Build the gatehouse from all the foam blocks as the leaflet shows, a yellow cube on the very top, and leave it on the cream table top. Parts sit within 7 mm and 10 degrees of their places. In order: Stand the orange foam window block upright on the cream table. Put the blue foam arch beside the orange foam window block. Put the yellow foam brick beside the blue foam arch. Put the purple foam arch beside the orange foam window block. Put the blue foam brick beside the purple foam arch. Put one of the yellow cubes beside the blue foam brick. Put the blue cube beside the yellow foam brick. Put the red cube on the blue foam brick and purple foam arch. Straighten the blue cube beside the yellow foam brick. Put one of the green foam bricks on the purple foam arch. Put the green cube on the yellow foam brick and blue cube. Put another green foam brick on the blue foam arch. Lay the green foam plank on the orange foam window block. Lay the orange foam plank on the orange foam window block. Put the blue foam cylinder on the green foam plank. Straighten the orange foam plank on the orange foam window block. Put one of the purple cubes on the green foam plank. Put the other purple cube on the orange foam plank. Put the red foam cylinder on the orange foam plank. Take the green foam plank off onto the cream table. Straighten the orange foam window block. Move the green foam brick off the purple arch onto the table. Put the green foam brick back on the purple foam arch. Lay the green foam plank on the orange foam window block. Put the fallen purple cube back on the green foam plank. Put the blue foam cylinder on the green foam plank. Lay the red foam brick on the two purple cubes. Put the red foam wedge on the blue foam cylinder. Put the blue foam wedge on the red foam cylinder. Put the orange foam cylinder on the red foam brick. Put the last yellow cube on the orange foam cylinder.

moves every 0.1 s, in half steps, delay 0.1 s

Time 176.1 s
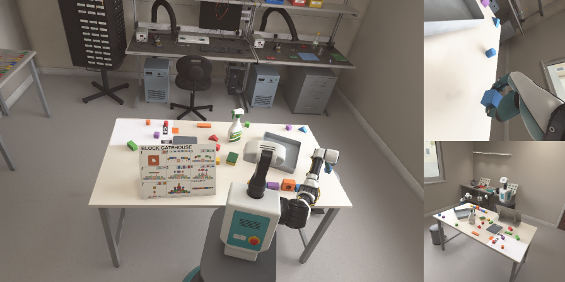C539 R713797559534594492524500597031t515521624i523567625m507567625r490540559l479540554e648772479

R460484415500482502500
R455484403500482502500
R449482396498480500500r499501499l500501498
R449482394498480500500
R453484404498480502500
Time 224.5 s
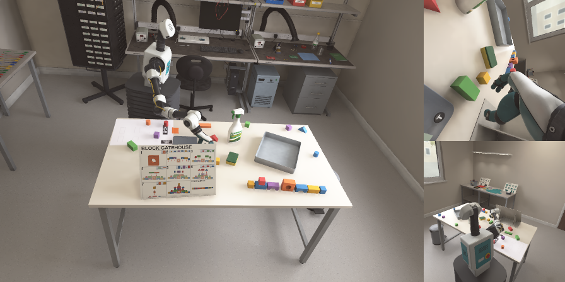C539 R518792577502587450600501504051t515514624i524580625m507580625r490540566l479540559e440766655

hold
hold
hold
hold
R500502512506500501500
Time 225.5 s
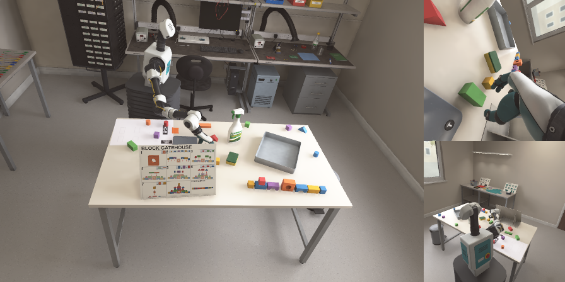C539 R518795583502592462600500506051t515514624i524580625m507580625r490540566l479540559e441766655

hold
R499500508
hold
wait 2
R497518505500500498500
R497540506
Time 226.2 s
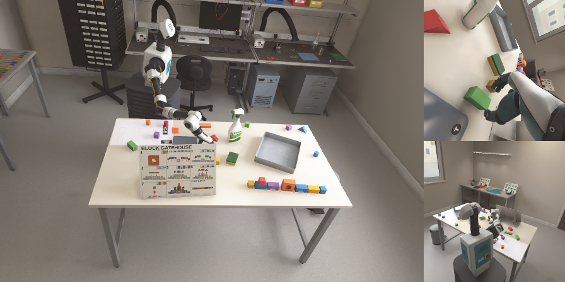C539 R518798585502594466600500506051t515514624i524580625m507580625r490540566l479540559e441766656

R497552506
R499546504
R499536504
R499526504
hold
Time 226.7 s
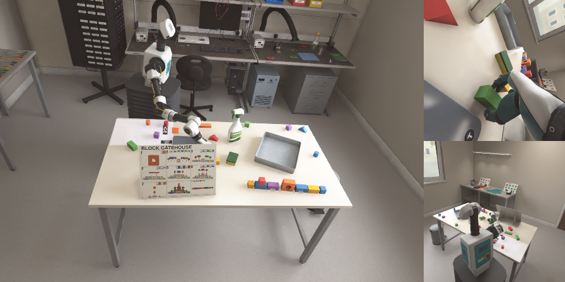C539 R518808585502594466600500506051t515514624i524580625m507580625r490540566l479540559e440770657

hold
R496496503
hold
hold
Rt500505500i500495500m500495500
hold
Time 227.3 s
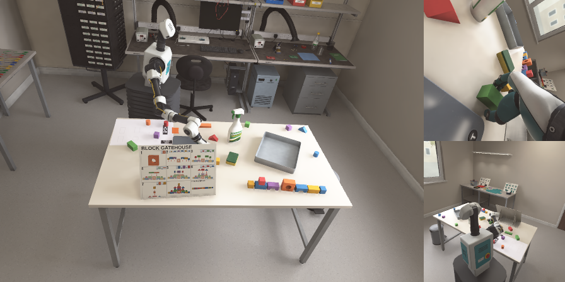C539 R518809585502594466600500506047t515516624i524578625m507578625r490540566l479540559e440770657

Ri500495500
Rt500504500i500495500m500496500
Ri500495500m500496500
Rt500503500i500495500m500496500
Rt500504500i500495500m500496500
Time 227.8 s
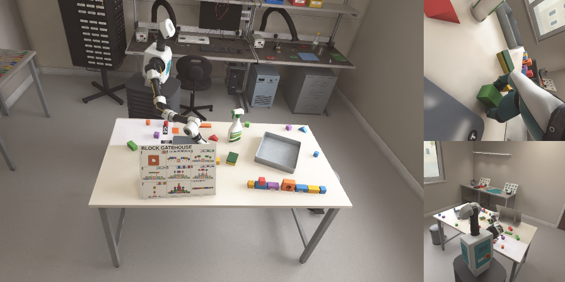C539 R518809585502594466600500506036t515521624i524571625m507572625r490540566l479540559e440770657

Rt500504500i500496500m500496500
Rt500499500i499500500m500496500
Rt500501500i500499500m499500500
Rt500506499i499497499m500499499r500500499
Rt501512498i500495499m500498499r500500497l500500498
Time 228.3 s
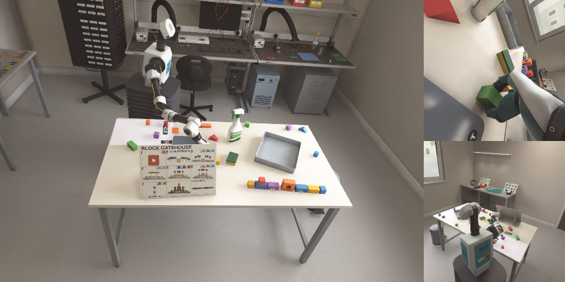C539 R518809585502594466600500506032t515522624i524569625m506569625r490540565l479540559e440770657

Rt501513498i499494499m500495499
Rr500500497l500500497
R499486504i499493499m500494499r500500497
R499470504l501501498
R498446502r500500497l501501498
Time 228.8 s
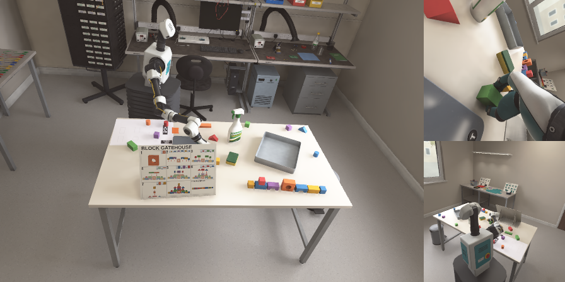C539 R518806585502594466600500506031t515523625i524568626m507569625r490540561l479540555e440770657

R498422502
R498400502r500501497l500500498
R498382502
R496372501r500501498l500500498
R496368501
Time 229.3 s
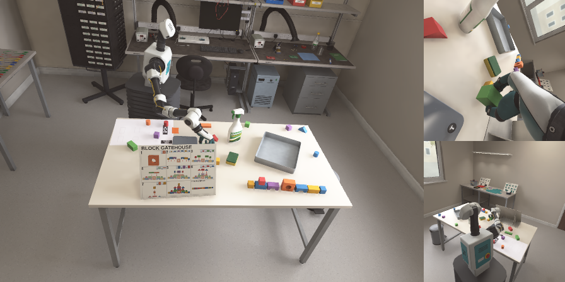C539 R518782585503594466600500506031t515523625i524568626m507569625r490541558l479541552e442762654

R498368502r499501498l500501498
R498370502
R498370502
R496370503
R496370503
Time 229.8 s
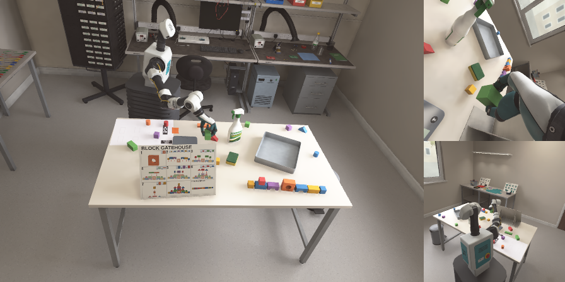C539 R518752584503594466600499506031t515523625i524568626m507569625r490542556l478542551e454747654

R496370503
R498378502
R499394504500502502500
R497424505
R497458505
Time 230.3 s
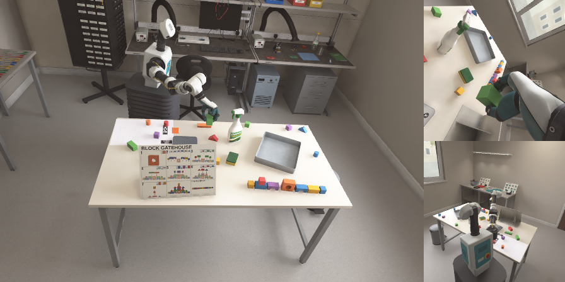C539 R518728584502594467600500506031t515523625i524568626m507569625r490542556l478542551e465719660

hold
hold
hold
R497496506
hold
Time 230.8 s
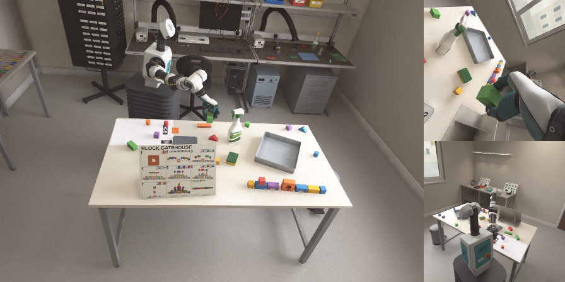C539 R518728584501594466600500506031t515523625i524568626m507569625r490542556l478542551e465717660

hold
B503501500
B506501499
B509502498
B512503498
